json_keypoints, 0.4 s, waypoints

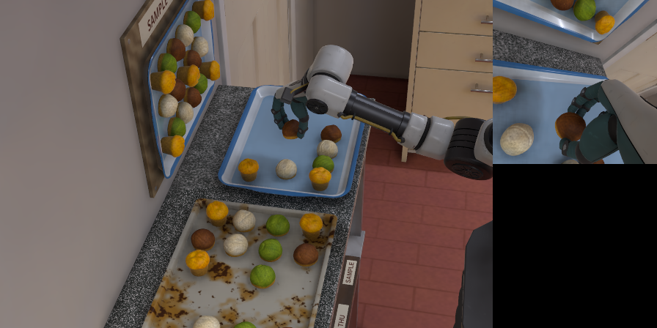R 524 -499 83, 0 0 -100, 81 -59 0, 36, tips 15 21 124, 23 72 125, 7 72 125, -10 42 59, -21 41 54. Base. Camera 236 818 1112, 22 -73 -64, -97 -24 -6
{"arm": {"points": [524.3, -499.1, 202.5, 501.7, -482.3, 82.6, 547.2, -515.3, 82.5], "thumb": [15.1, 20.6, 124.2], "index": [23.3, 71.8, 125.3], "middle": [6.5, 72.0, 124.9], "ring": [-9.7, 41.6, 59.4], "little": [-21.3, 40.5, 53.9]}, "base": [0.0, 0.0, 0.000]}

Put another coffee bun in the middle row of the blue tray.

{"arm": {"points": [524.0, -496.7, 203.6, 507.4, -484.9, 83.5, 540.9, -509.2, 83.7], "thumb": [15.2, 25.4, 123.5], "index": [23.0, 69.9, 124.8], "middle": [6.4, 70.0, 124.5], "ring": [-9.8, 41.8, 59.2], "little": [-21.1, 40.5, 54.3]}, "base": [-0.3, 1.5, 0.001]}
